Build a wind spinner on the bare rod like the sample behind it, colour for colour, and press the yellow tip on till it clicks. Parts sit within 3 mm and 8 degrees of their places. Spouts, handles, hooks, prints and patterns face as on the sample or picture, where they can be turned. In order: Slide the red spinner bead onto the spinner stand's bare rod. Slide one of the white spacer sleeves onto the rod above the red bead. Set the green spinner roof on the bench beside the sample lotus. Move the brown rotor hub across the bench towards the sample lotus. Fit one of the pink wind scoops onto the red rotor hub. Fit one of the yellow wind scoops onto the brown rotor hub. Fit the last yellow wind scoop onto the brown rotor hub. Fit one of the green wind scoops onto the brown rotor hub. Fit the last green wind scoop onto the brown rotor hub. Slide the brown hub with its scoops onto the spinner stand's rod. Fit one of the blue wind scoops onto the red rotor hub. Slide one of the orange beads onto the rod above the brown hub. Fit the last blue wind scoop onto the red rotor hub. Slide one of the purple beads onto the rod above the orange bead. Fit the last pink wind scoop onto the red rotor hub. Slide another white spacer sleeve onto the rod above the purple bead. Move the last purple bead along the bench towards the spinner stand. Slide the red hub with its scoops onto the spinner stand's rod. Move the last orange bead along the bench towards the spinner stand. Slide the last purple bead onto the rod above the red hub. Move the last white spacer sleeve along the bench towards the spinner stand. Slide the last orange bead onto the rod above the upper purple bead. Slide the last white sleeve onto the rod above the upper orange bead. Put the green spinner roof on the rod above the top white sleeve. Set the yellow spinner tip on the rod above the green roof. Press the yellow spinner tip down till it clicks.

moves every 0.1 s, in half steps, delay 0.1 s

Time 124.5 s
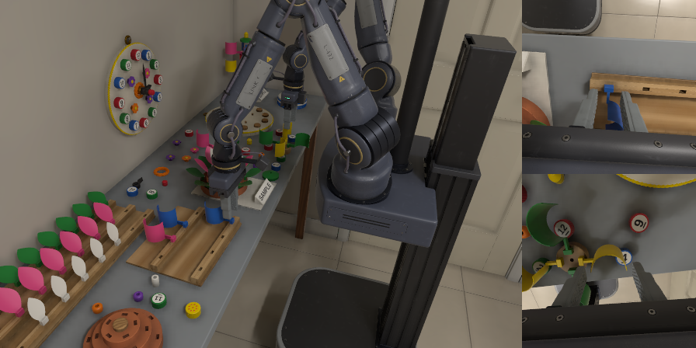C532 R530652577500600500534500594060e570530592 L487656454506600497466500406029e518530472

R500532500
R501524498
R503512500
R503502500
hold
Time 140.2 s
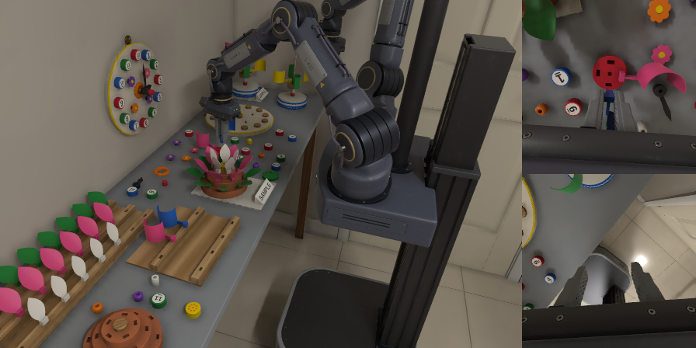C532 R564621627500600500589500545057e603519574 L473656553500600500418500558013e521552510

hold
hold
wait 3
L501498496
hold
hold
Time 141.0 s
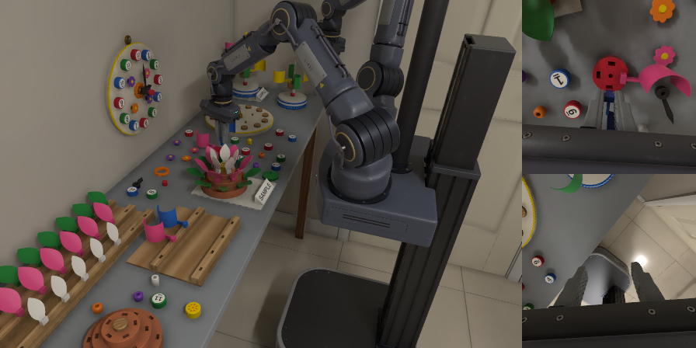C532 R564621627500600500589500545057e603519574 L473657552500600500418500558013e521552510

hold
L500504500501500498500
L500512500501498498500
L501516498
L501514498
L501512498
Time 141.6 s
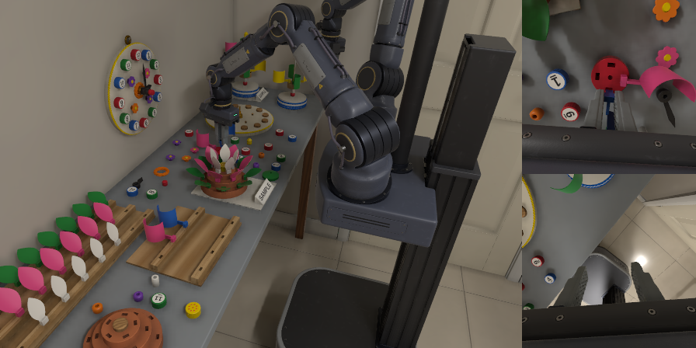C532 R564621627500600500589500545057e603519574 L473660553501600500418500557013e520554511

L500512497
L500516497
L501522498
L501524498
L501522498
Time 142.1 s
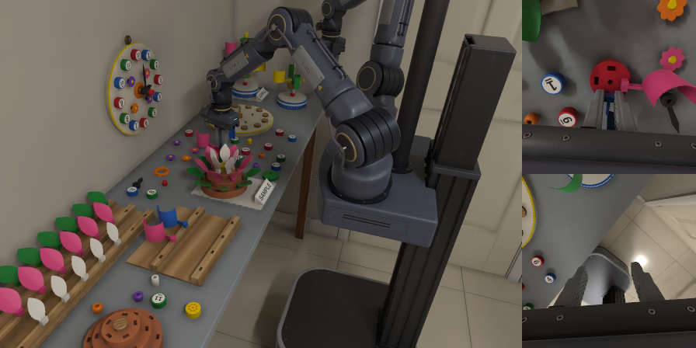C532 R564621627500600500589500545057e603519574 L473663553501600500418500557013e519556512

L500518497
hold
hold
L500508497
L501500496501500498510
L501498496500500500507
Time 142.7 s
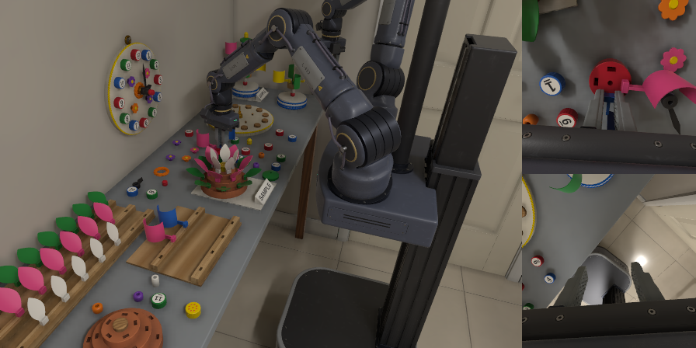C532 R564621627500600500589500545057e603519575 L473663553501600500418500557013e519556512

L501498498500500500500
L501498498
hold
hold
hold
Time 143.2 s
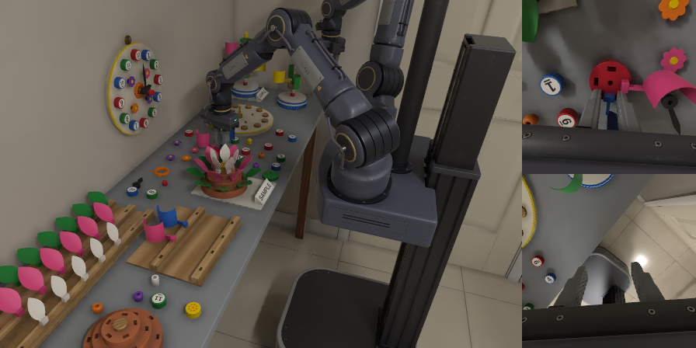C532 R564621627500600500589500545057e603519574 L473663553501600500418501557020e519556512

hold
R495502488502498501479 L501488498
R487508476503498503500 L501472498
R474516457506496505500 L501448496
R462522442510496506500 L501428493
R451528428514494509500 L500412484500504500500
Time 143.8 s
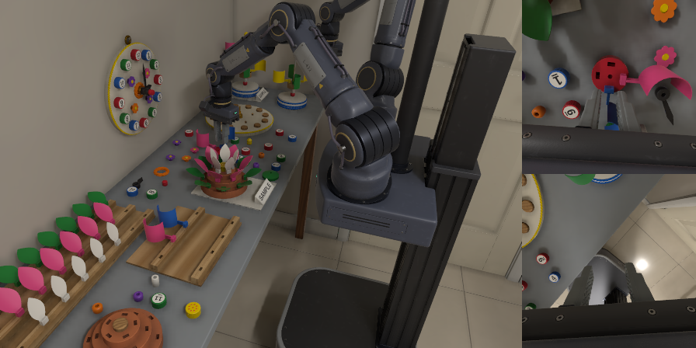C532 R558625619497600505588500548036e605519572 L473653552501600500418500557020e521550509

R445532417512494510500 L499402473500510500509
R443532415512494510500 L495408454500518500500
R442534414515492510500 L491420433501524498500
R441534411515492510500 L488442414500530497500
R443534413514494512500 L488464406500534497500
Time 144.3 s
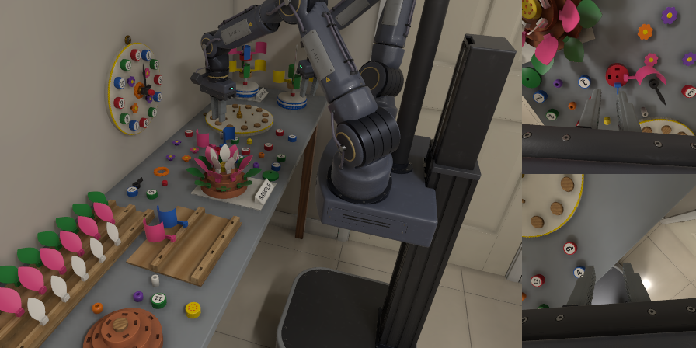C532 R542634596488598518584501554036e602520577 L471631538501600501430500571029e524536494

R442534414514496512500 L489482402500534497500
R443534415512496510500e399528567 L489492402498534499500
R442532417514494512500 L487498403500536500500
R440532416514494512500 L487500400501536498500
R440532413514494512500 L488500399500536497500
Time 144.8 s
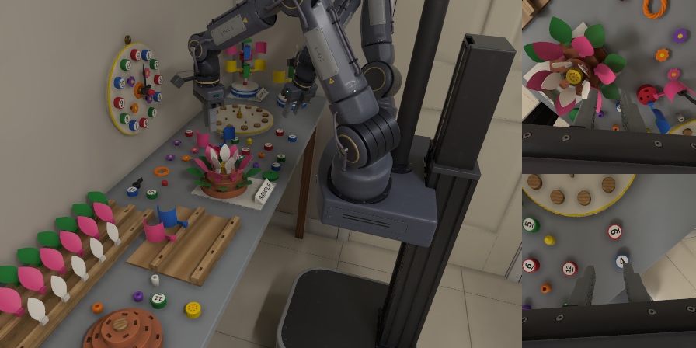C532 R526644573477593530580501559036e573528591 L467628511503600501457501590029e521528475

R440534413514494512500 L488498399500536497500
R443534413514494512500 L489498402500536497500
R446532418514494512500 L487498403500534500500
R453536429512494507500 L489498402500534500500
R465538445509496505500 L490498403500536497500
